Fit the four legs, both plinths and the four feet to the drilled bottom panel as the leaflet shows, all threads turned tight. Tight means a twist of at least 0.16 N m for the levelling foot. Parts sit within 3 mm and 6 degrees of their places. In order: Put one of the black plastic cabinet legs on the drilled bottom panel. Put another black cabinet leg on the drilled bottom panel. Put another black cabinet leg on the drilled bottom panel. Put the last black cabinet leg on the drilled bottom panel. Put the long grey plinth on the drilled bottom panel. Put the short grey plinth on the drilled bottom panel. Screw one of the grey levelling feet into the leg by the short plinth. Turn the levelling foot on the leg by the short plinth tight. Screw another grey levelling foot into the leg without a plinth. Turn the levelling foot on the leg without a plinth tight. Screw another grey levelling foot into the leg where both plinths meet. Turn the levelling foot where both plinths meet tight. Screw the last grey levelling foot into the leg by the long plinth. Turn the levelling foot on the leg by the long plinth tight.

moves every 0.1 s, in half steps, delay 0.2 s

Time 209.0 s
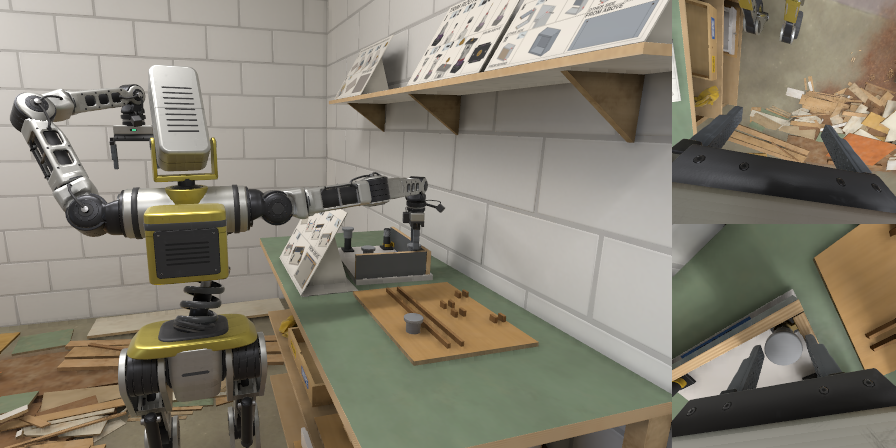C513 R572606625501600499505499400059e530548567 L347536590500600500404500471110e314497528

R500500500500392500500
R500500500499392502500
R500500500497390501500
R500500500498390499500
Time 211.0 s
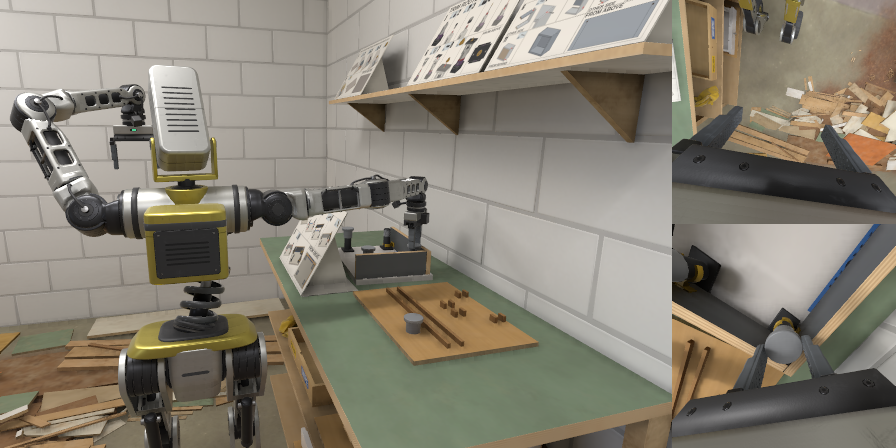C513 R572606625501600499551500586049e530550566 L347536590500600500404500471110e314497528

R502500501501608498500
R502500501501610498500
R502500501501610498500
R502500501501610498500
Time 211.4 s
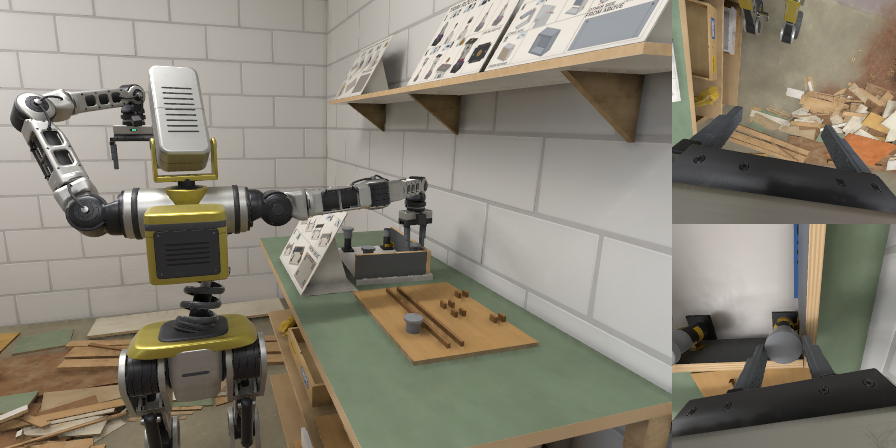C513 R571606625500600499598500519049e530550567 L347536590500600500404500471110e314497528

R504500502502610496500e502502496
R504500502500608496500
R502500501499608497500
R503500499499610497500
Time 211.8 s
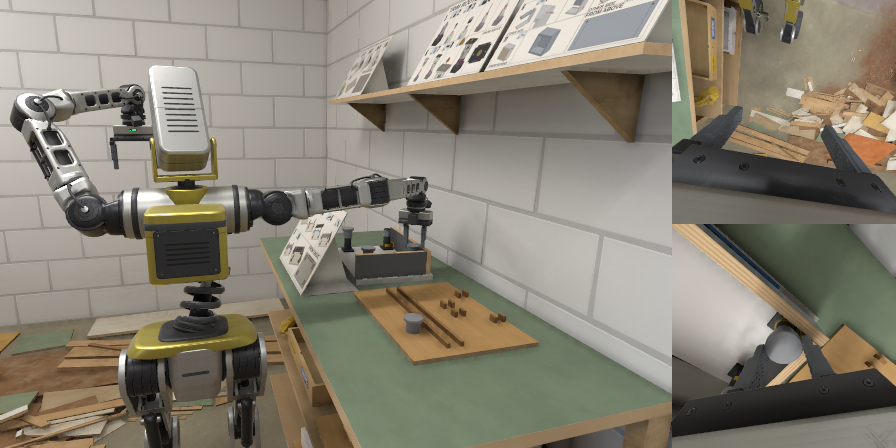C513 R571606625500600500580500440049e530549567 L347536590500600500404500471110e314496528

R503500499499610497500
R503500499499610497500
R501500498499610497500e502504496
R501500498501610498500
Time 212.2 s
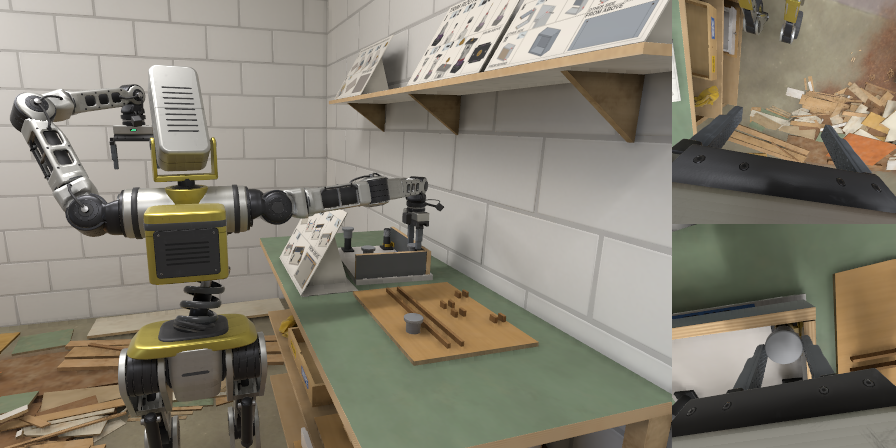C513 R572607625500600499519499402049e530548567 L347536590500600500404500471110e314497528

R500502500501608498500
R500502500501608498500
R500502500501610498500
R502502501501610498500
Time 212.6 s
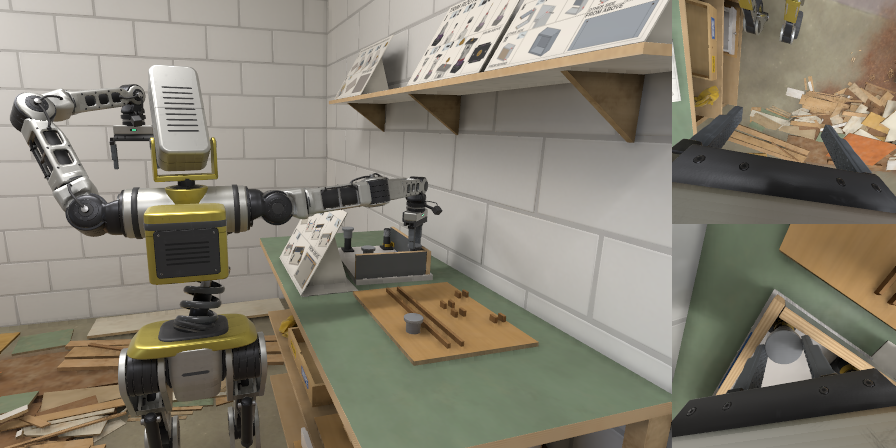C513 R572607625501600499440500420049e530549567 L347536590500600500404500471110e314496528

R502500501501610498500
R502500501501612498500
R502500501501608498500
R502502501501568498500
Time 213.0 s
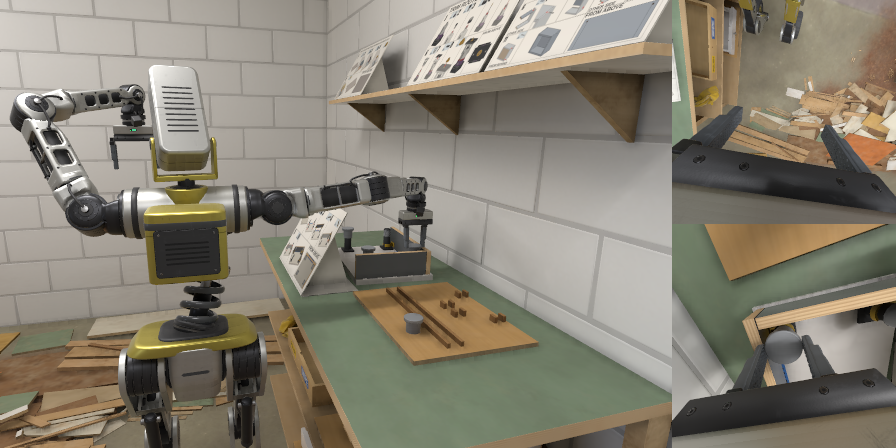C513 R572607625501600499401501488049e529547567 L347536590500600500404500471110e314497528

R502500501502526501500
hold
R500500500500506500500
hold
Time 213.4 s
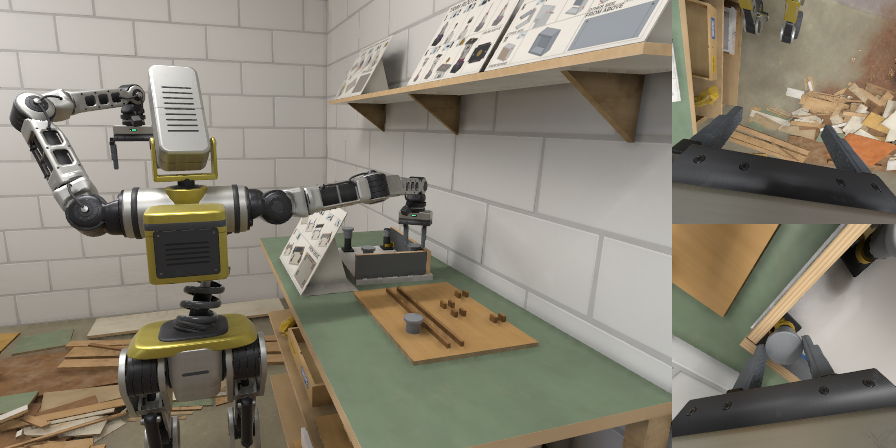C513 R572607625501600499407501536049e529546567 L347536590500600500404500471110e314497528

hold
R500502500500504500511
hold
R500500500
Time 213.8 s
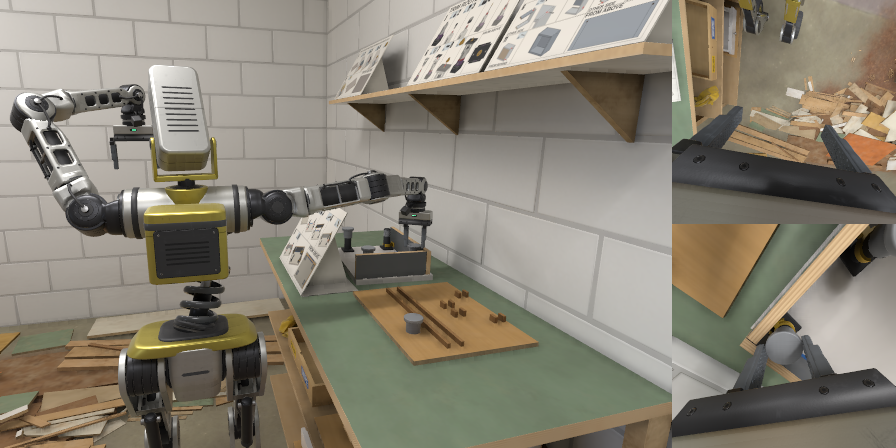C513 R572607625501600499407501537050e529546567 L347536590500600500404500471110e314496528

hold
R500496500500498500500
R500482500500482500500
R500464500502460501500
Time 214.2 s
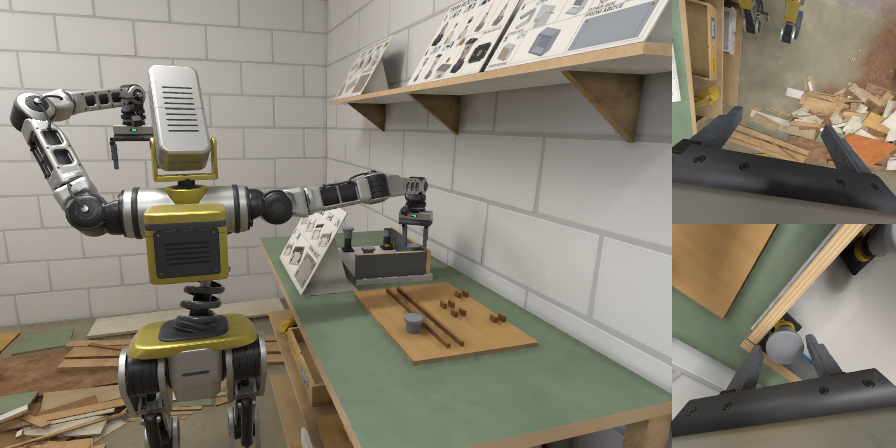C513 R572607625501600499408501538060e529546567 L347536590500600500404500471110e314496528

R497448501502440501500
R490438502500426500500
R472440506500418500500e501480485
R451452508499418502514
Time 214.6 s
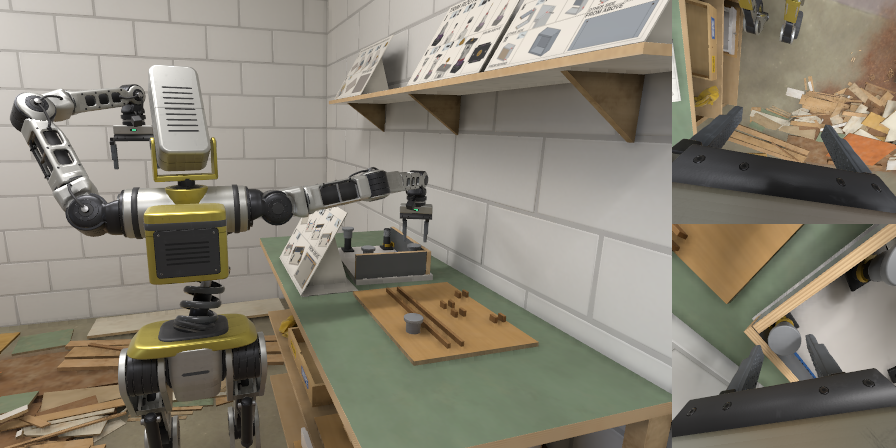C513 R572600625501600500401501511060e529543567 L347536590500600500404500471110e314496528

R427472512499428502500
R408490513500438500500
R399498513500444500500
R396500514500446500500
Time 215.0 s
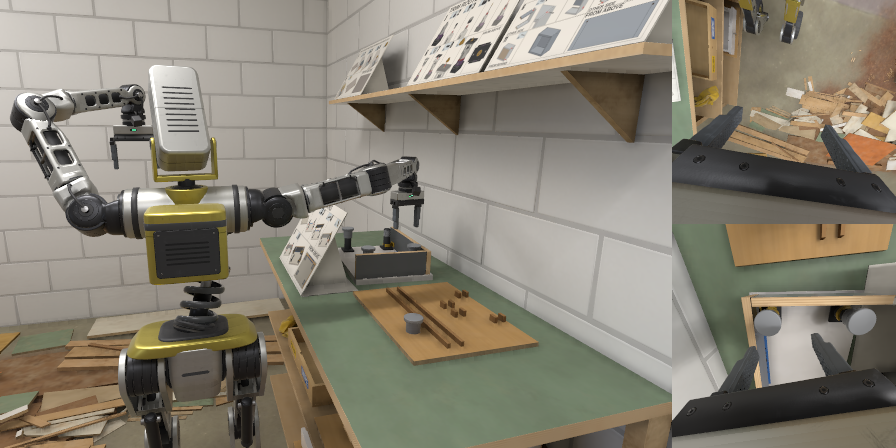C513 R561589627500600500412500453074e530539562 L347536590500600500404500471110e314497528

R398500515499446502500
R404502516501450503500
R424502513501460503500
R446500508500472500500
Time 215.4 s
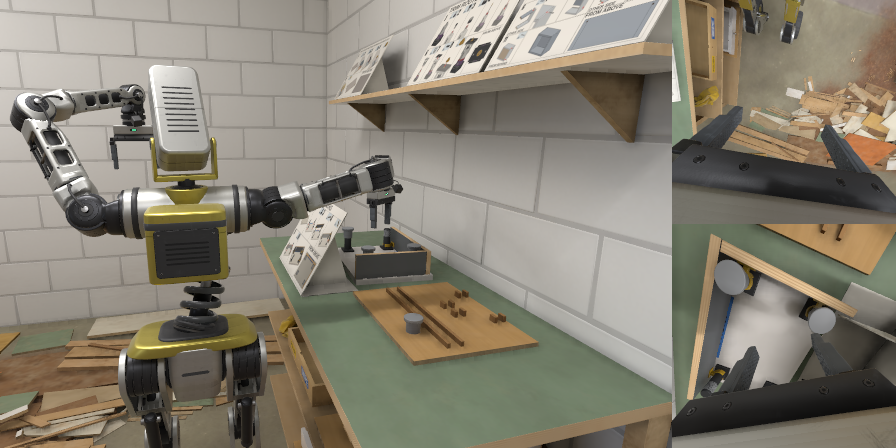C513 R539589630501600500439501420074e530536558 L347536590500600500404500471110e314497528

R473500504500486500500
hold
R500500500
hold
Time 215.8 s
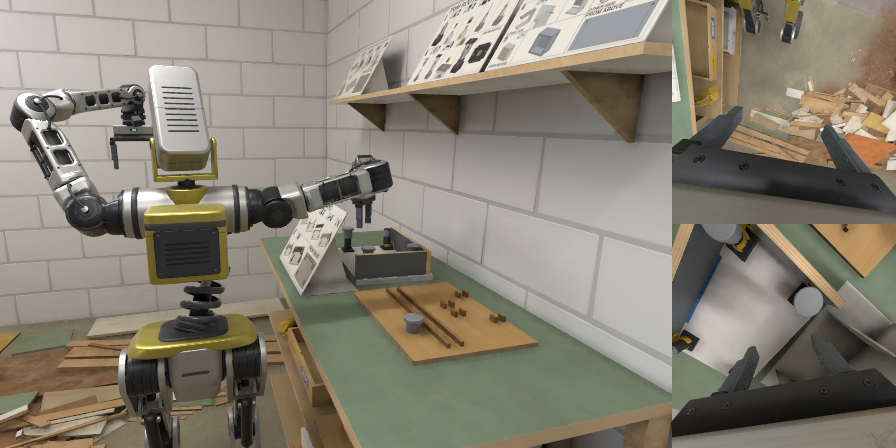C513 R526589632501600500459501409074e530537560 L347536590500600500404500471110e314497528

B499500500
B494500500
B485500500
B474500500
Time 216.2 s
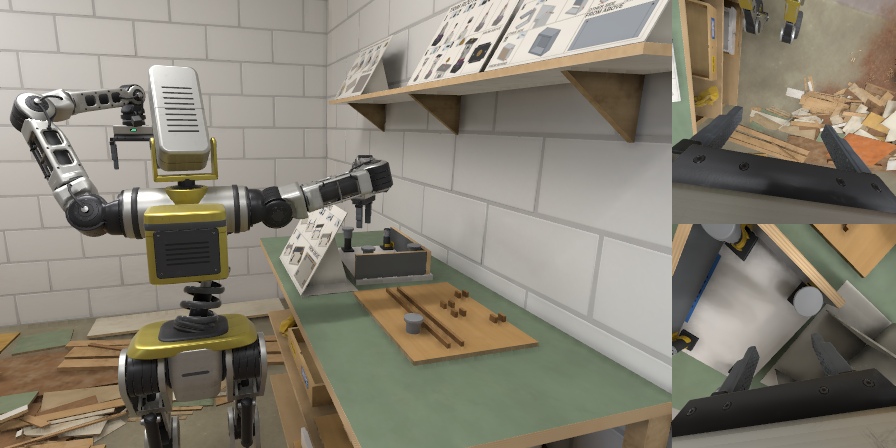C513 R526589632500600500459501409074e530537559 L347536589500600500404500471110e314497527

B464500500
B455500500
B447500500
B441500500
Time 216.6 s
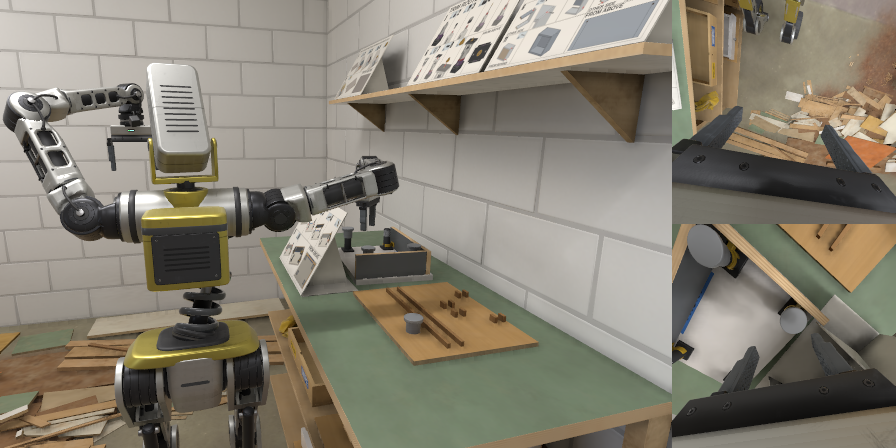C513 R530589619500600500459500409074e533537549 L351536577500600500404500471110e317497518

B438500499
B435500499
B434500500
B435500500
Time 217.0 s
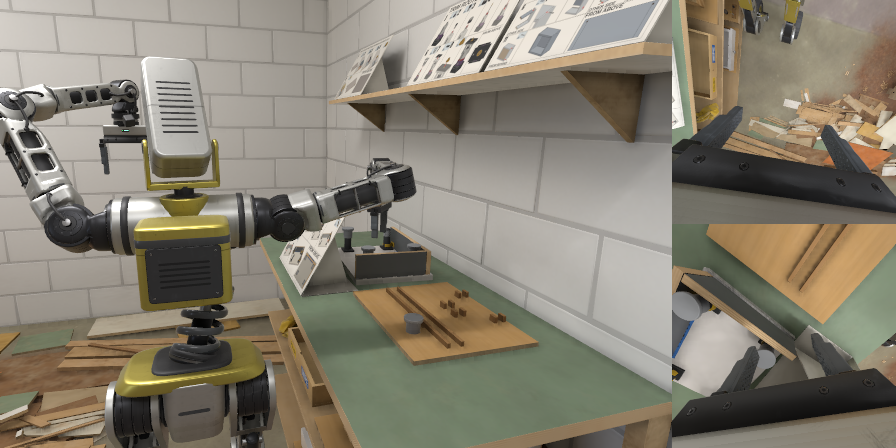C513 R538589594500600500458501409074e540537525 L359536552500600500404500471110e324497493

B439500500
B443500500
B449500500
B456500500
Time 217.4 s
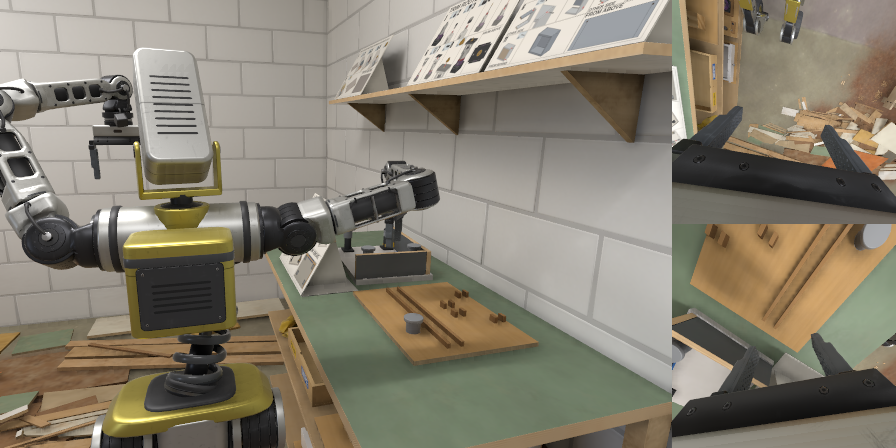C513 R547589564500600501458501409074e551537491 L368536522500600500404500471110e334497460

B465500500
B475500500
B485500499
hold
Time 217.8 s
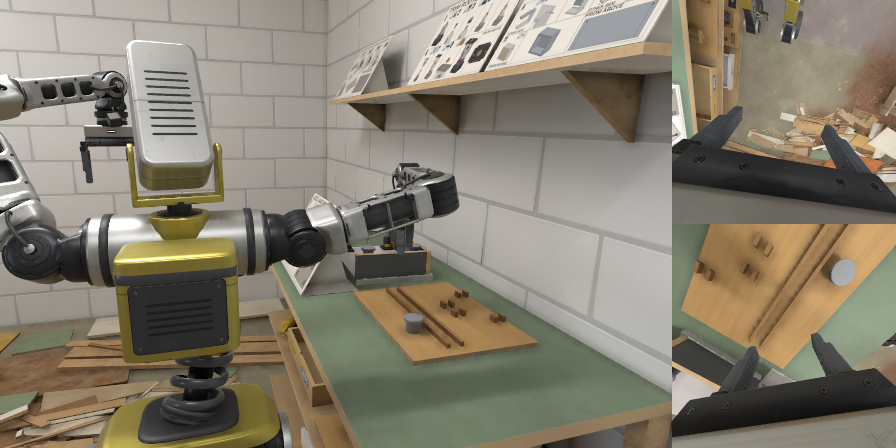C513 R552589548500600501458501409074e555537476 L373536506500600500404500471110e339497444

hold
hold
hold
hold
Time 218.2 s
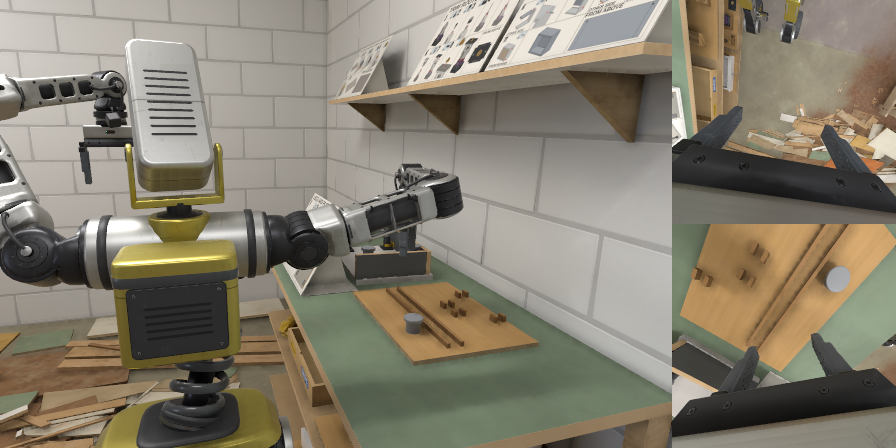C513 R552589547500600501458501409074e556537474 L373536505500600500404500471110e340497443

R500500473500476500500
R500500446500448500500
R501498420500428500500
R500500403498414499500
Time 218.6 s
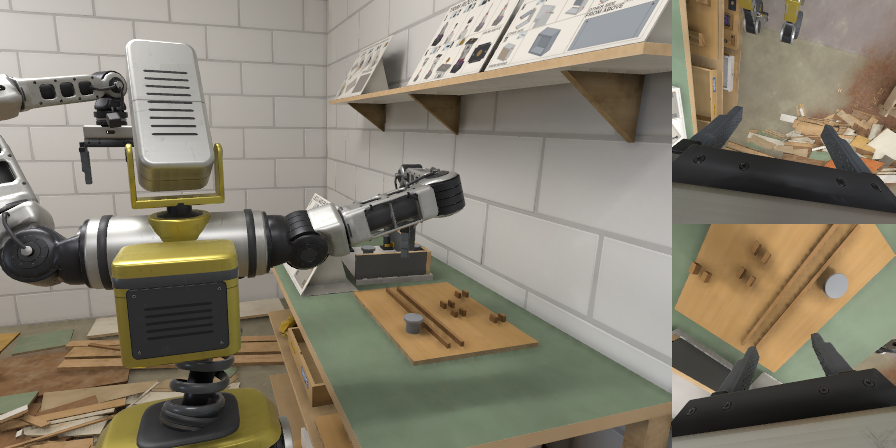C513 R552589543500600501471501404074e556535472 L373536505500600500404500471110e339497443

R501502397498406499500
R502506400497406501500
R502534413497420501500
R501566433499440502500
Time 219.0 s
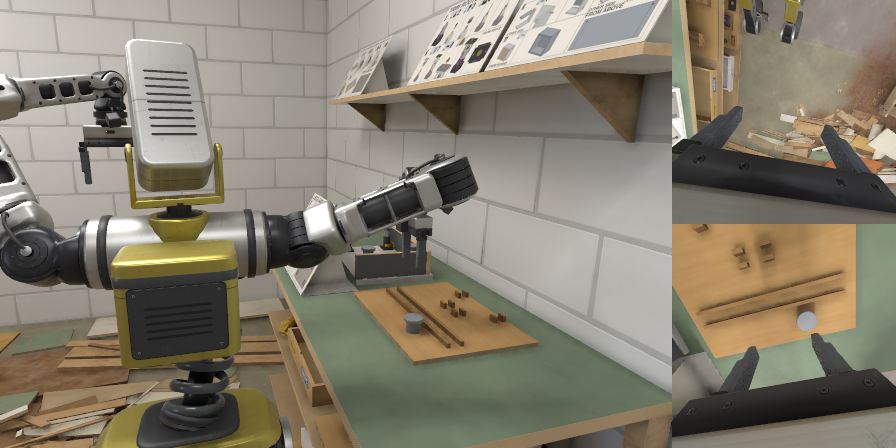C513 R553589522501600501535500406074e555526453 L373536505500600500404500471110e340497443

R500586464499466502500
R501590489e511520510
R500574500
R499546502
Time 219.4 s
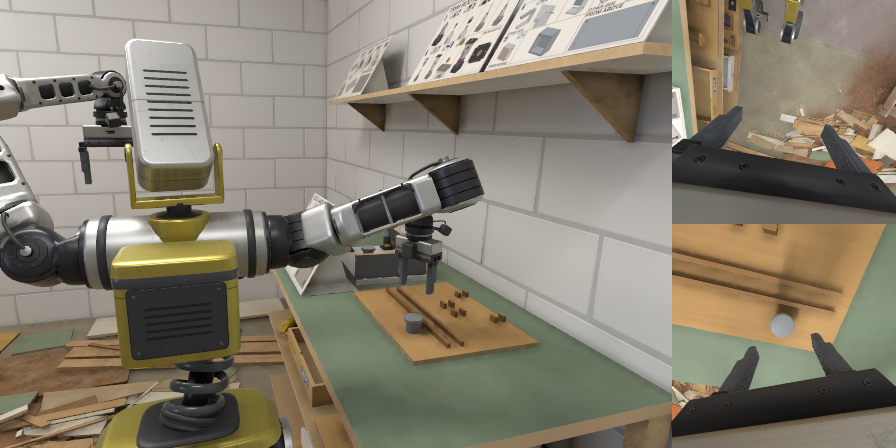C513 R553604510499600500567501426074e554527441 L373536505500600500404500471110e340497443

R500522500
hold
hold
hold
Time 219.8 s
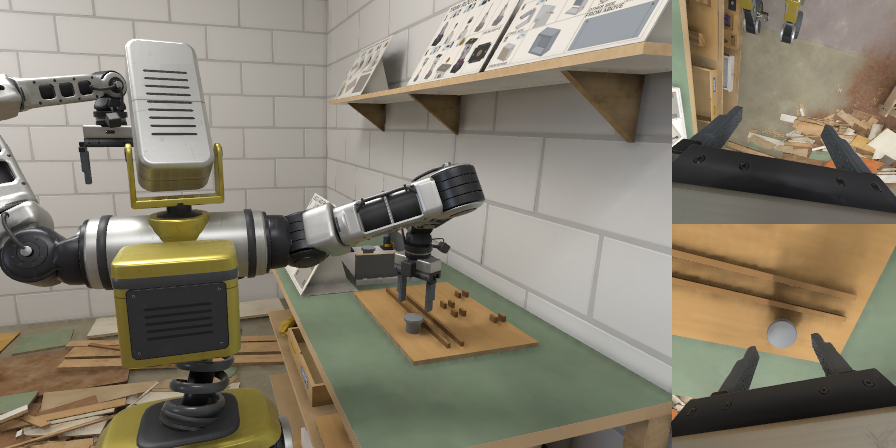C513 R552613510499600500567500426074e555530444 L373536505500600500404500471110e339497443

hold
hold
hold
R499500502
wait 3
R500524504501498498500
R500548509
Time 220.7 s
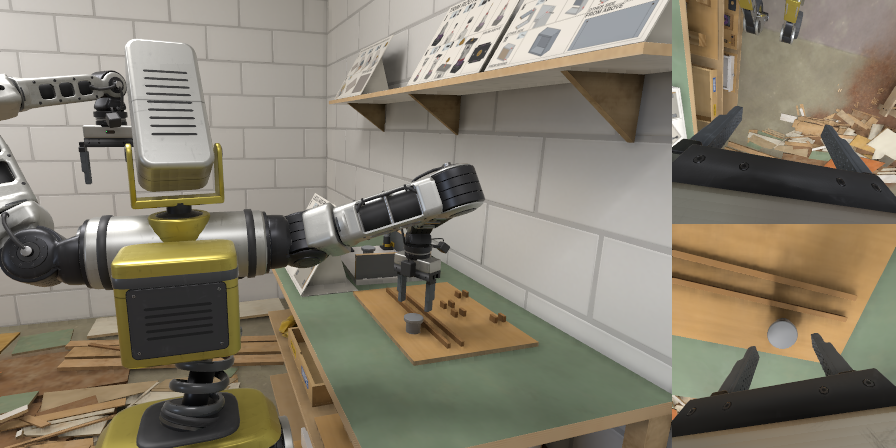C513 R552613510499600500567500426074e555530444 L373536505500600500404500471110e339497443

R499548506
R500536500
R501518498
R500506500
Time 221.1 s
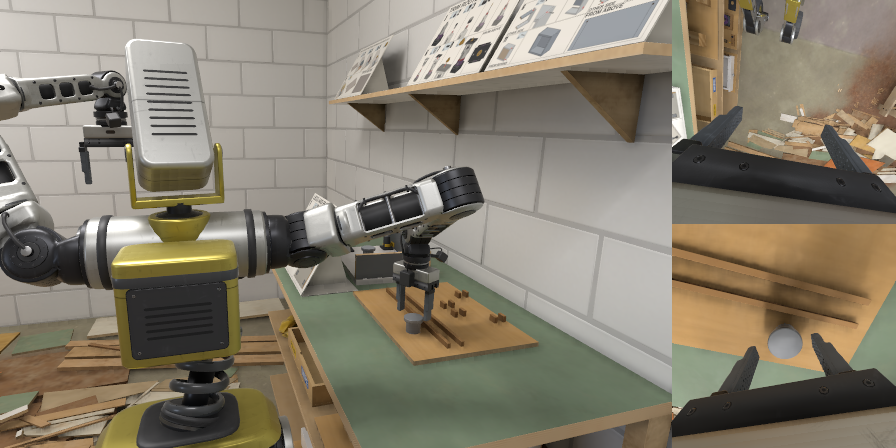C513 R552621512500600500568500426074e557532448 L373536505500600500404500471110e339497443

hold
R500500500498500499495
hold
R500500500500500500495
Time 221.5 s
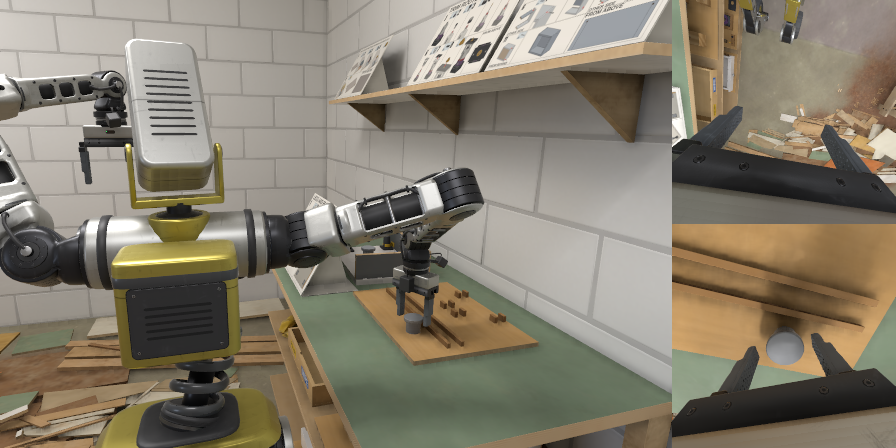C513 R552624511500600500568500426074e557532449 L373536505500600500404500471110e339497443

R500500500500500500495
R500498500500500500495
R500498500500500500495
R500500500500500500495
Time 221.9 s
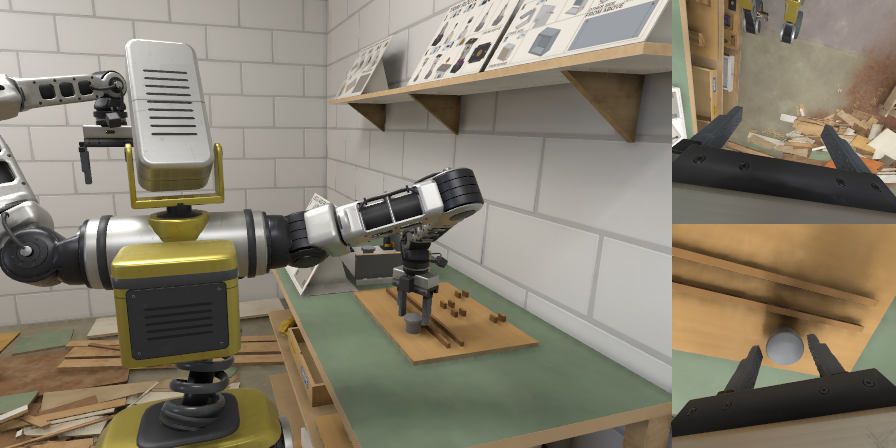C513 R552624511501600500568499426062e557532449 L373536505500600500404500471110e339497443

R500500500500500500495
R500500500500500500495
R500500500500500500495
R500500500500500500495
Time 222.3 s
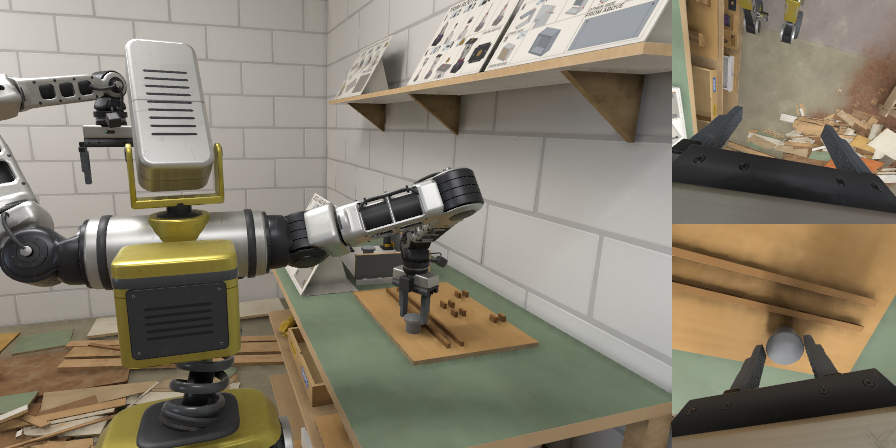C513 R552623511501600500568499426054e557532449 L373536505500600500404500471110e339497443

R500500500500500500495
hold
R500500500500500500495
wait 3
Re495482511
Re488466519
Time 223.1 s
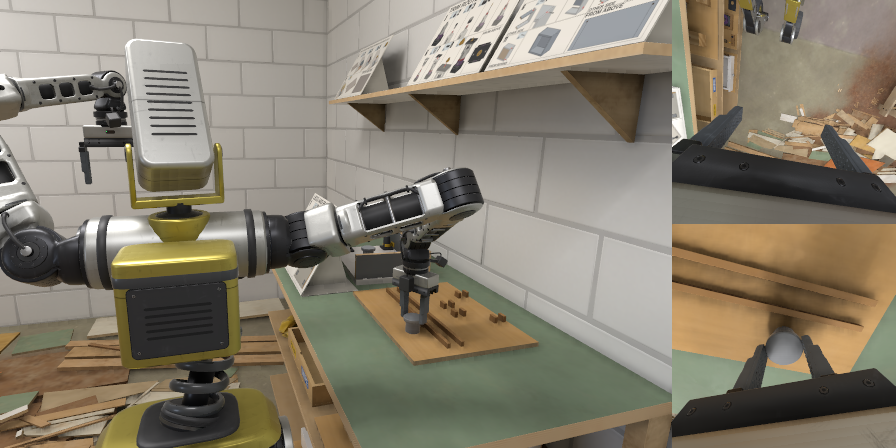C513 R552623511501600500568499426049e557532449 L373536505500600500404500471110e339497443

Re486464522
Re485466524
Re485466526
Re485468526
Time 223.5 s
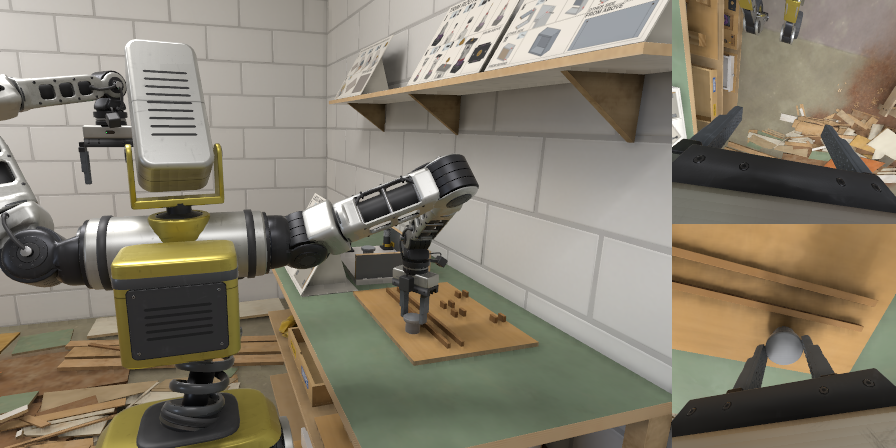C513 R552623511501600500568499426049e555527453 L373536505500600500404500471110e340497443

Re482468527
Re481470528
hold
Re494492508
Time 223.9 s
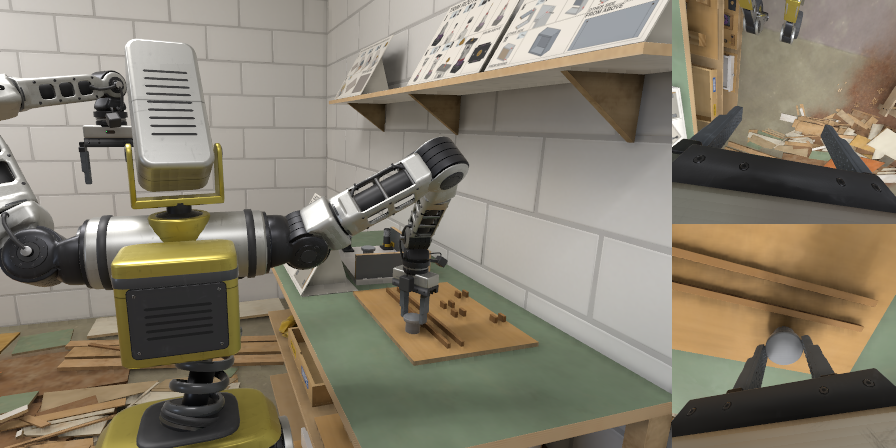C513 R552623511501600500568499426049e551519459 L373536505500600500404500471110e340497443

hold
hold
R500496500
R500472500
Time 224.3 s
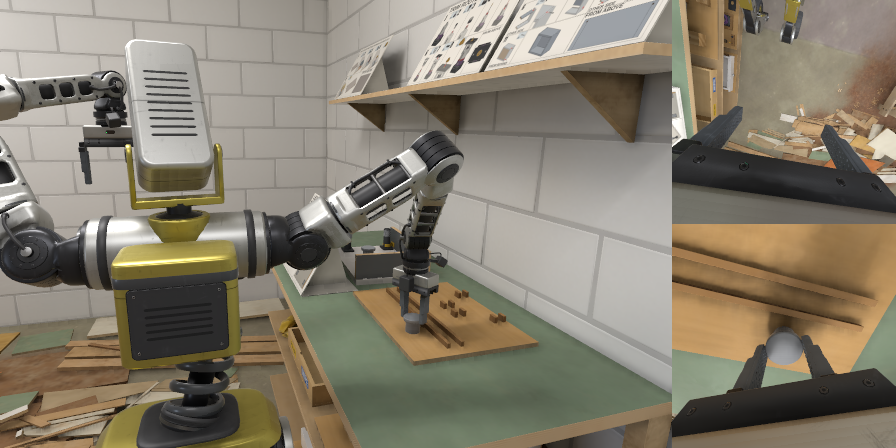C513 R552623511501600500568499426049e549517461 L373536505500600500404500471110e340497443

R500442500
R500414500
R500398500
R501392503499494502500
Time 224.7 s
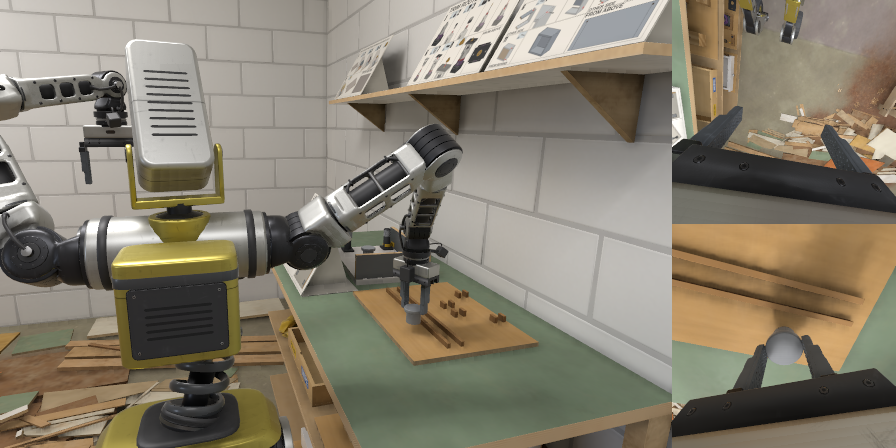C513 R552612512501600500568499426049e546511456 L373536505500600500404500471110e340497443

R507396508499484502500e498502452
R524422523499456502500e523530473
R541452539499426502500
R548480547500414500500
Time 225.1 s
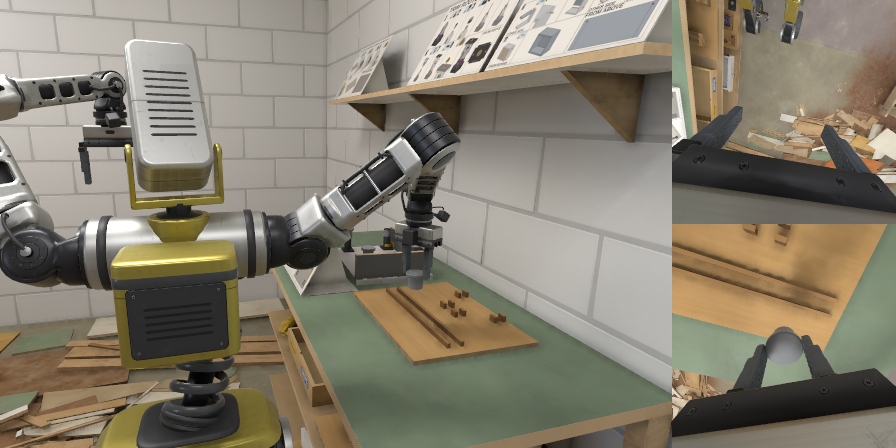C513 R554591513500600500575500434049e544509447 L373536505500600500404500471110e340497443

R546496546500412500500
R544500545500412500500
R543500542501418498500
R535502533501434498500
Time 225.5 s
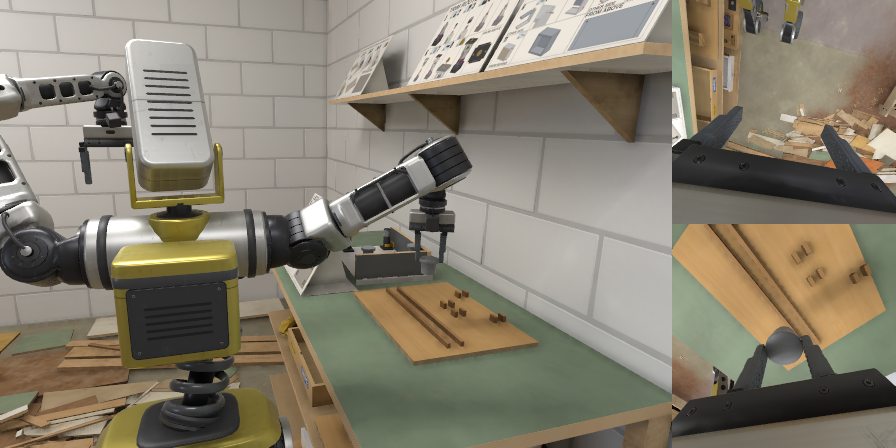C513 R565587524499600500600501501049e552521454 L373536505500600500404500471110e339497443

R524500523501454498500
R512500513500476500500
hold
R500500500
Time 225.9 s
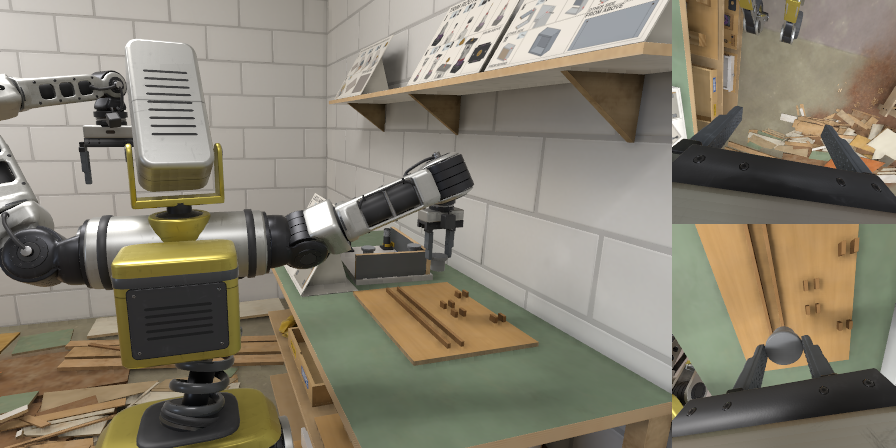C513 R570587529500600500593500536049e554526459 L373536505500600500404500471110e339497443

hold
B501500500
B504500500
B509500500
B515500500
B522500500
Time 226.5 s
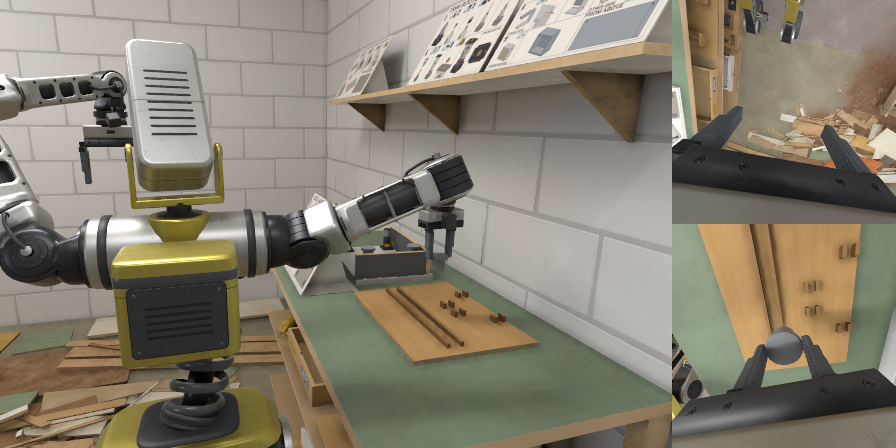C513 R570587530500600500593501537049e554526460 L373536506500600500404500471110e339497444

B529500500
B534500500
B539500500
B545500500
